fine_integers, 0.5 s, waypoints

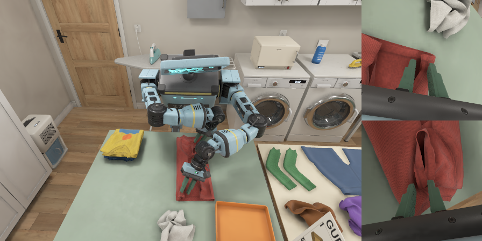R 350 66 44, 4 -44 -90, 7 -90 44, 22. L 665 10 33, 49 -39 -78, 5 -88 47, 22. Base. Camera 1199 37 869, -78 -6 -62, -7 100 -1
34962,6648,4350,26859,1036,273,2214,66503,1017,3305,25856,2375,6664,2183,0,0,0

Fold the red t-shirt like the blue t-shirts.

35142,6600,6565,28946,1116,200,2214,66354,1007,5503,28251,1796,7081,2183,0,-1,0
